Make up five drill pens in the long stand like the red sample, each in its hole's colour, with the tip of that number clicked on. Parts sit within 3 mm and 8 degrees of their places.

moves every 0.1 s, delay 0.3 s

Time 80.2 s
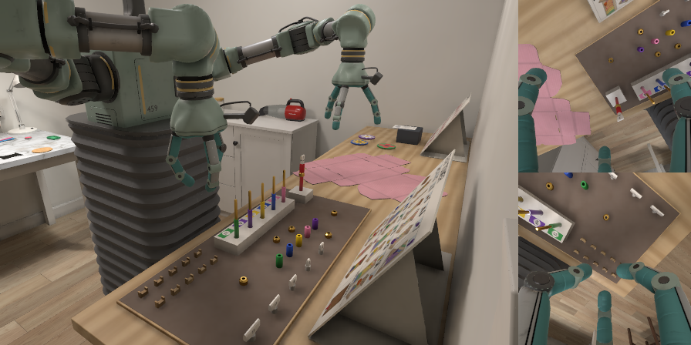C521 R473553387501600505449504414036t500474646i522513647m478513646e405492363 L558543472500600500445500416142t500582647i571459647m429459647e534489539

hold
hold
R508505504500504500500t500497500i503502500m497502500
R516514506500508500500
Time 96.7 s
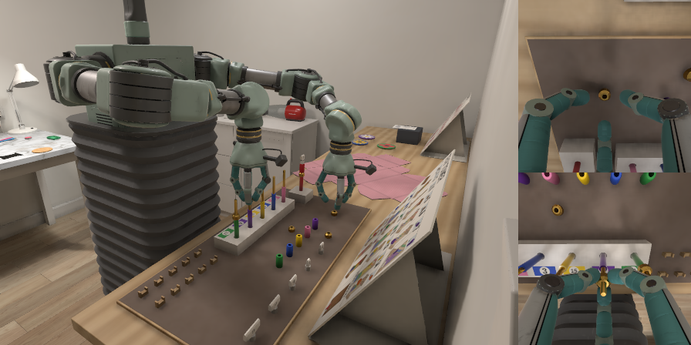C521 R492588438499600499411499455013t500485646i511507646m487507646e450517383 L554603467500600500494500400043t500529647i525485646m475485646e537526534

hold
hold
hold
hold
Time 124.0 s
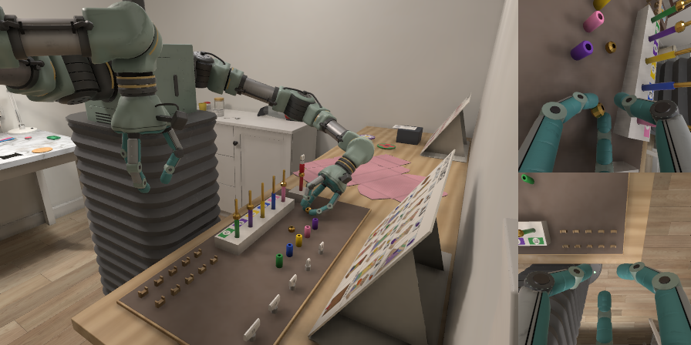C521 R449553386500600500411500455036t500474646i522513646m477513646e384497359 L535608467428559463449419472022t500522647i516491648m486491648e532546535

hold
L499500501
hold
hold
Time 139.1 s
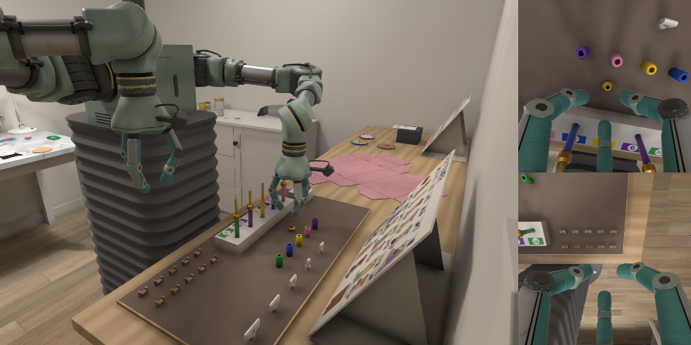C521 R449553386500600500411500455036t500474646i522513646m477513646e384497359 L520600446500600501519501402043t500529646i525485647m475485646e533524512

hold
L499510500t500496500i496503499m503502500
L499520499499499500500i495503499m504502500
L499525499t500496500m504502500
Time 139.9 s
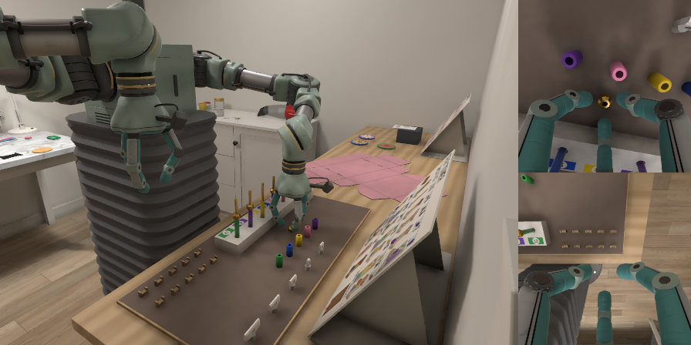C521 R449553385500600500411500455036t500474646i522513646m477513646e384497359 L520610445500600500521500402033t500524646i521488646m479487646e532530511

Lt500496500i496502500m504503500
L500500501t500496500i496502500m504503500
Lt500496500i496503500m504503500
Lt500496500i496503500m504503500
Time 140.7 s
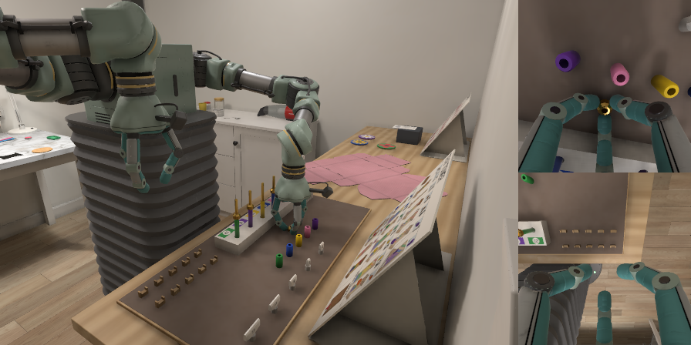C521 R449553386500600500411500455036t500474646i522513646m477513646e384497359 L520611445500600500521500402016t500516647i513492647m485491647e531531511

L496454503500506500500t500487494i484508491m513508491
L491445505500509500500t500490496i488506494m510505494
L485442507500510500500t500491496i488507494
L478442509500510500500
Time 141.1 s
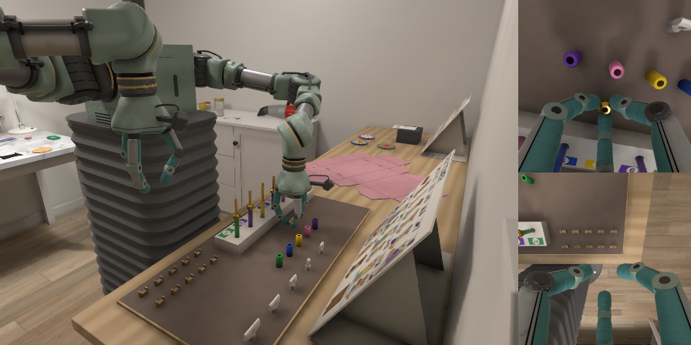C521 R449553385500600500411500455036t500474646i522513646m477513646e384497359 L520602445500600500518500402013t500515646i513493646m487493646e533525512

L472446511500510500500i488508493m511506494
L466454513500510500500
L464464514500509500500t500490495i487509492m512506493
L467479513500508500500t500489494i485509491m513507492
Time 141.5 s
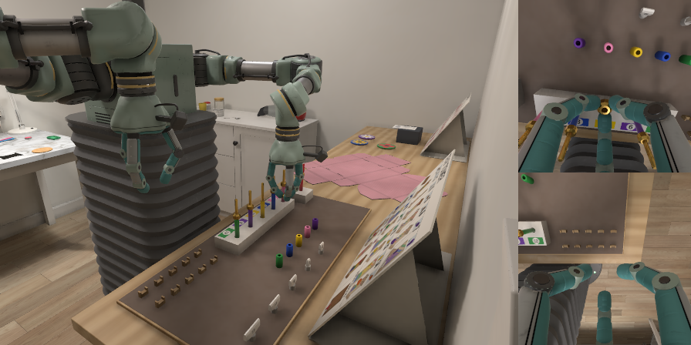C521 R449553385500600500411500455036t500474646i522513646m477513646e384497359 L513583447500600499506499400013t500515646i512493647m487493646e534511514

L474493511500506500500t500488494m514507492
L485501507i484510490
L493501504
hold
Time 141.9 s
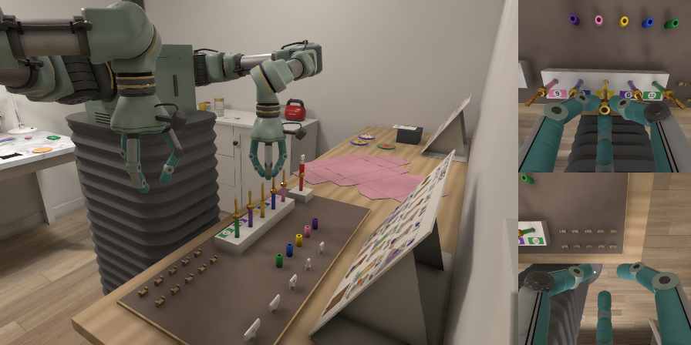C521 R449553386500600500411500455036t500474646i522513646m477513646e384497359 L502574451501600499496499400013t500514646i513493646m488493646e533505514

hold
hold
L499504501501500501500
L499508502
L500510502
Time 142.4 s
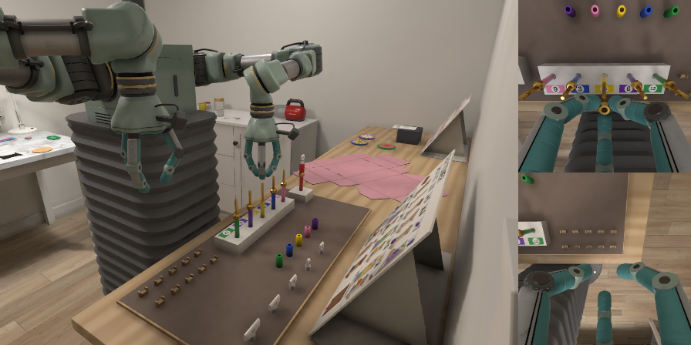C521 R449553386500600500411500455036t500474646i522513646m477513646e384497359 L500574452500600499495499400013t500514646i513493646m488493646e533506513

L500508502
L500507501
L499507501
L499510501
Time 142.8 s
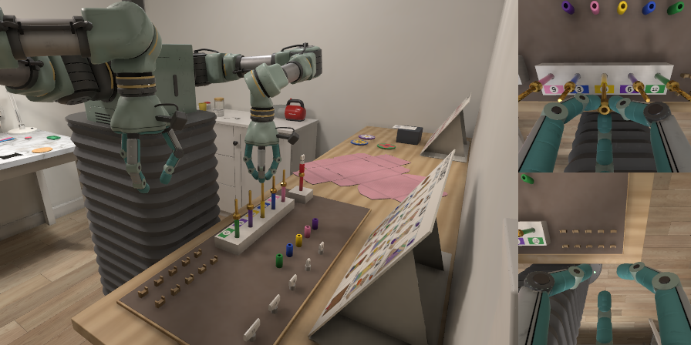C521 R449553385500600500411500455036t500474646i522513646m477513646e384497359 L500578452500600500495500400013t500514646i513493646m488493646e533508513

L500514502
L500519502
L500522501
L500522501
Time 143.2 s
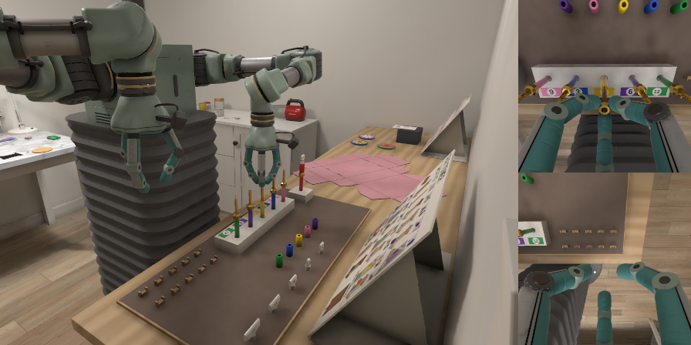C521 R449553386500600500411500455036t500474646i522513646m477513646e384497359 L500581452500600500495500400013t500514646i513493646m488493646e533510513

L499520501
L499514502
L499509502
hold
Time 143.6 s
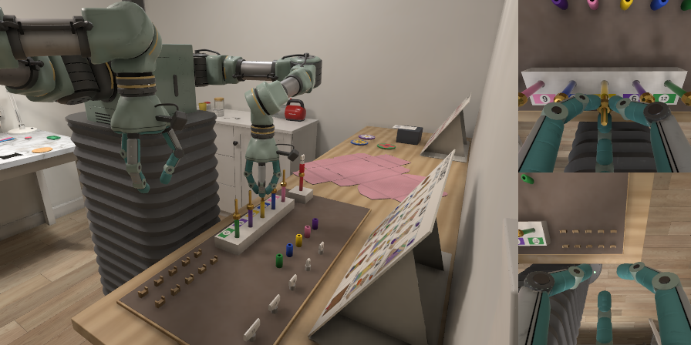C521 R449553385500600500411500455036t500474646i522513646m477513646e384497359 L500589452500600500495500400013t500514646i513493646m488493646e533516512

hold
hold
Lt501491495i487508492m510505495
Lt500497499i495503498m503502499
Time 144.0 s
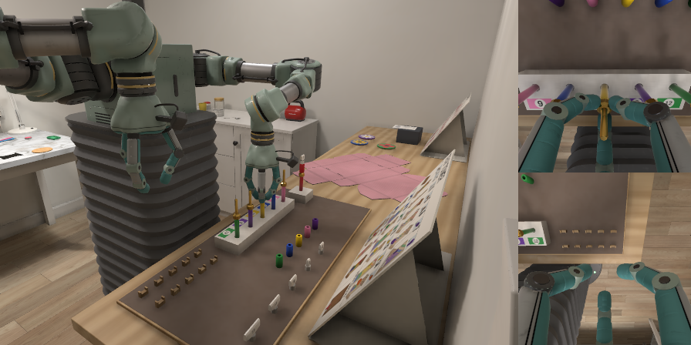C521 R449553386500600500411500455036t500474646i522513646m477513646e384497359 L500592452500600500495500400013t500514646i513493646m488493646e533517512

Lt500501500i501500500m499500500
Lt500502500i502499500m498499500
Lt500503500i503498500m497498500
Lt500504500i503498500m497498500
Lt500511500i509494500m491495500
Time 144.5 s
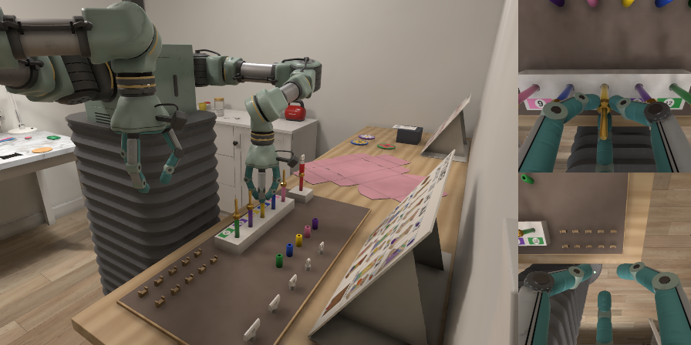C521 R449553385500600500411500455036t500474646i522513646m477513646e384497359 L500591452500600500495500400016t500516646i514493647m486493646e533517512

Lt500509500m492495500
Li506496500
hold
Lt500501500
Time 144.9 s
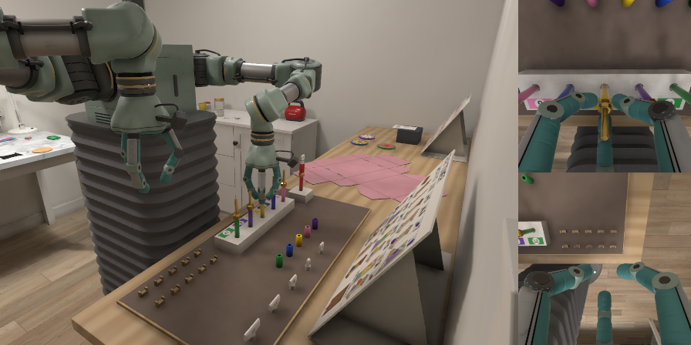C521 R449553385500600500411500455036t500474646i522513646m477513646e384497359 L500592452500600500495500400029t500523646i520489647m481489646e533517512

hold
L500497501
L499489501
L499478501
L500463501
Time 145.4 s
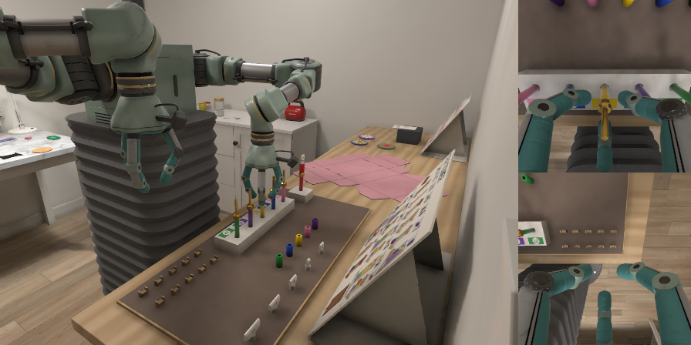C521 R449553385500600500411500455036t500474646i522513646m477513646e384497359 L500592452500600500495500400039t500527646i524487647m477487646e533517512

L503454500
L517459494
L532474486
L545497481
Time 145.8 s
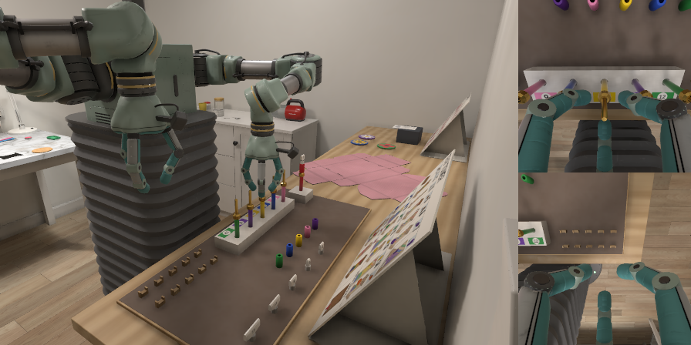C521 R449553385500600500411500455036t500474646i522513646m477513646e384497359 L500581452500600500495500400039t500527646i524487647m476487646e533510513

L550517479
L548533480
L544541481
L536544485500501499500
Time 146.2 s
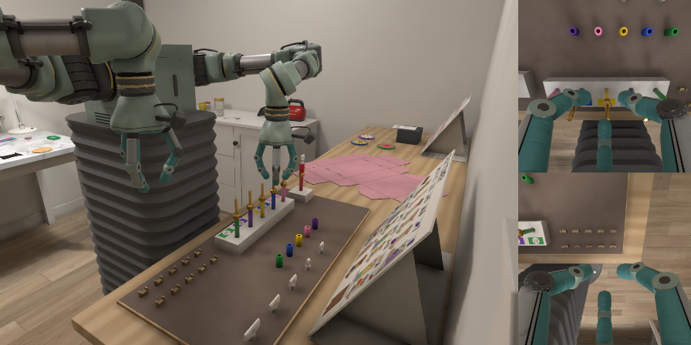C521 R449553385500600500411500455036t500474646i522513646m477513646e384497359 L513577446499600500495500400039t500527646i524487647m476487646e533507512

L528544489
L517539493
L510531497
L504518499
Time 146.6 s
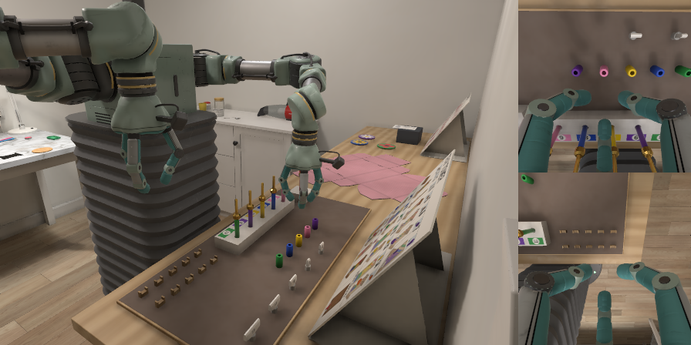C521 R449553385500600500411500455036t500474646i522513646m477513646e384497359 L527592440499600501495501400039t500527646i524487647m476487646e532516508

L501508501
hold
hold
hold
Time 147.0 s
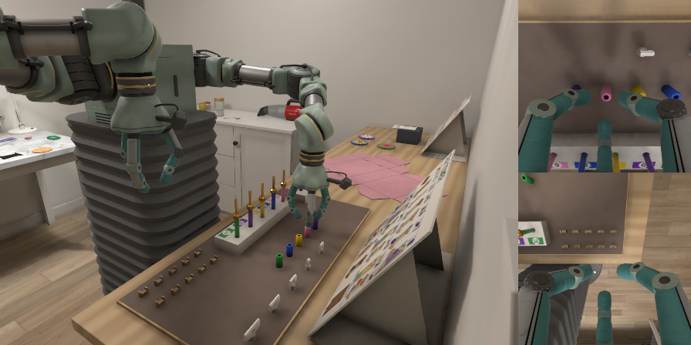C521 R449553385500600500411500455036t500474646i522513646m477513646e384497359 L530601438500600501495501400039t500527646i524487647m476487646e531522506

L499509500t500496500i496502499m503502500
L499519500499499500500i495503499m504502500
L498524500t500496500i495502500
L499519500t500496500i496502500m504502500
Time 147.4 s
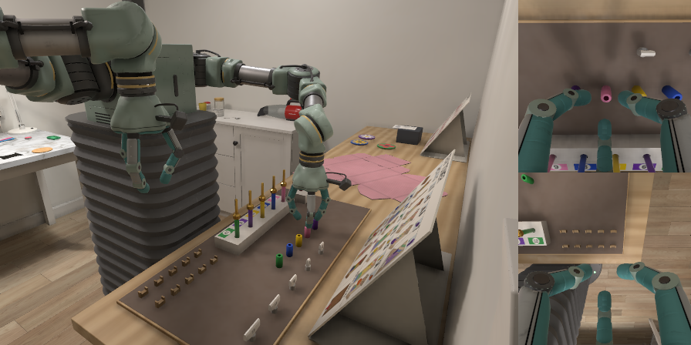C521 R449553385500600500411500455036t500474646i522513646m477513646e384497359 L530601438500600501495501400038t500527646i524487647m477487646e531522506

L500511501t500496500i496502500m504502500
L500506501t500496500i496502500
Lt500496500i496502500m504502500
Lt500496500i496502500m504502500
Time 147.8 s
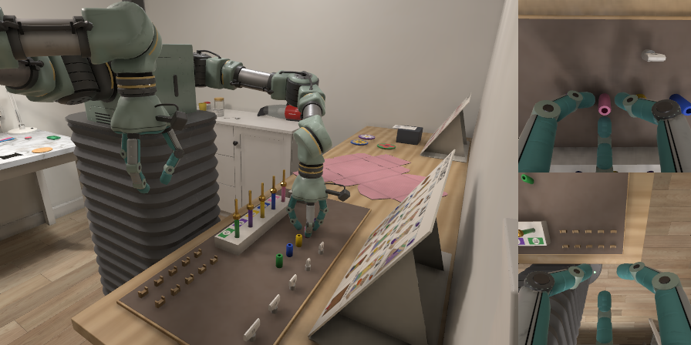C521 R449553385500600500411500455036t500474646i522513646m477513646e384497359 L530609438500600500496500400026t500521646i518490646m481489646e530527505

Lt500496500i496502500m504502500
Lt500496500i496503500m504502500
Lt500496500i496503500m504503500
L499497502t500496500i496503500m504503500
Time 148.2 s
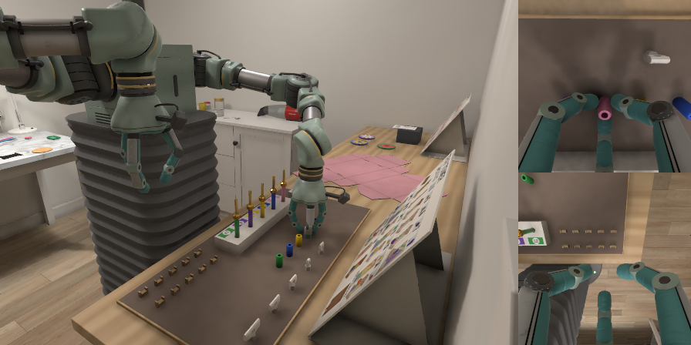C521 R449553386500600500411500455036t500474646i522513646m477513646e384497359 L530610438500600500495500400017t500516646i514492647m486491646e530528505

L499489502t500498499i497502498m503502498
L499478503t500493496i490505494m509505494
L498464506t500489494i485509490m514508491
L496455513t500487493i484509489m515509490e508475514
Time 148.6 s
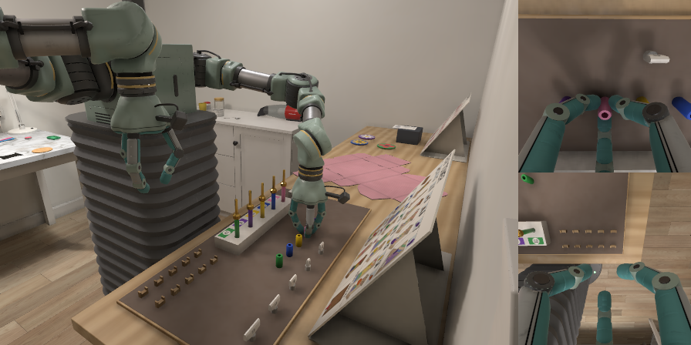C521 R449553385500600500411500455036t500474646i522513646m477513646e384497359 L529609438500600500495500400012t500514647i512493648m488493647e530527505

L493450523i485509490m514508491
L490449532i486509491
L487452540m514508492
L485456546
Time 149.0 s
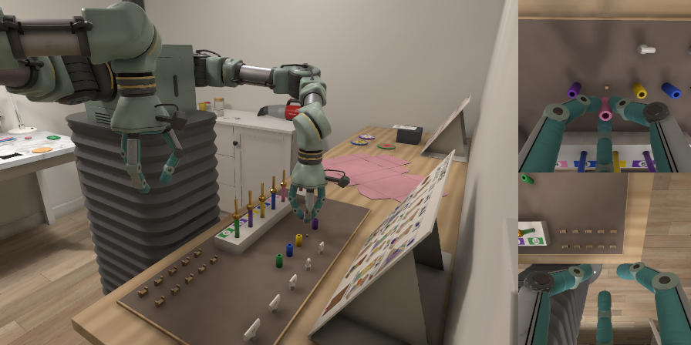C521 R449553385500600500411500455036t500474646i522513646m477513646e384497359 L528596441500600500495500400009t500514646i510493646m489493645e533519510

L483461550
L483465552
L483471552
L484478550i487510492
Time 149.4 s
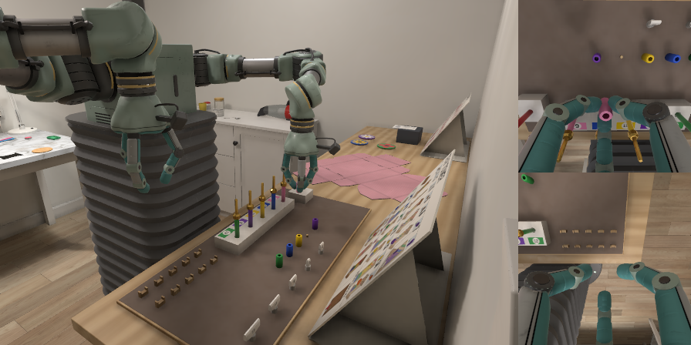C521 R449553386500600500411500455036t500474646i522513646m477513646e384497359 L524580456500600499495499400010t500513646i510493646m489493646e536508524

L486488542
L490496532
L494501519
hold
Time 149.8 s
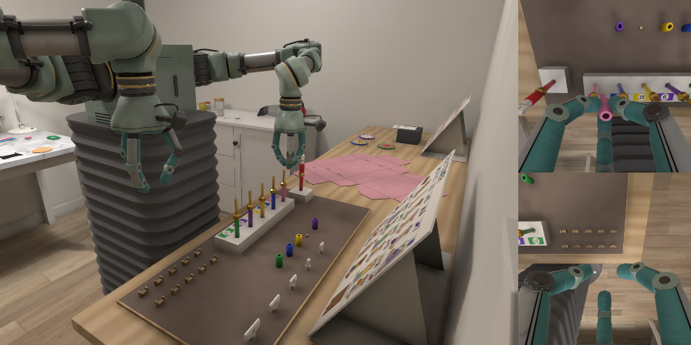C521 R449553386500600500411500455036t500474646i522513646m477513646e384497359 L518572473500600499495499400010t500513646i510493646m489493646e537503540

hold
hold
Li487511491
L499500501
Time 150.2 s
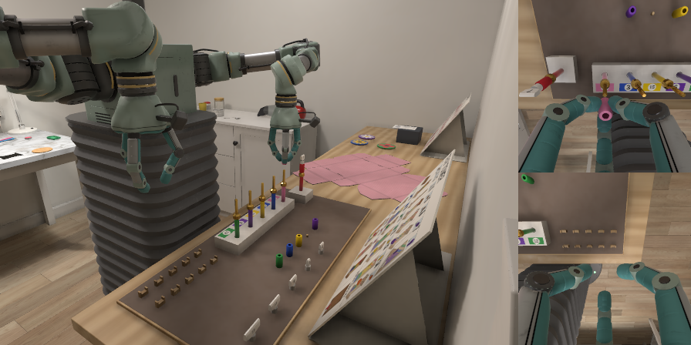C521 R449553386500600500411500455036t500474646i522513646m477513646e384497359 L517573477500600500495500400010t500513646i510493646m489493645e537504544

L499504501499500499500
L499508501498500499500
L499510502
L500508502498500500500
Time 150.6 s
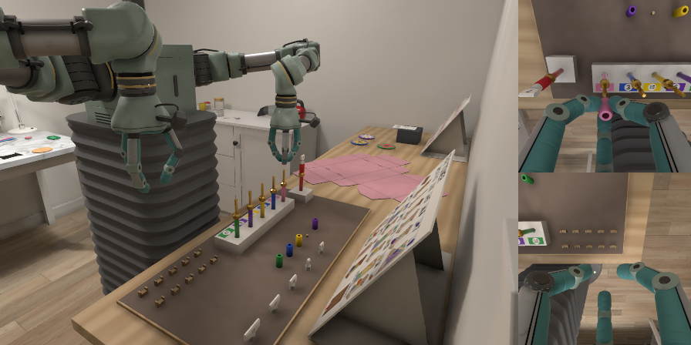C521 R449553386500600500411500455036t500474646i522513646m477513646e384497359 L517573477500600500495500400010t500514646i511494646m489493645e537504544

L500507501
L499508501
L499511501m513509492
L499515501
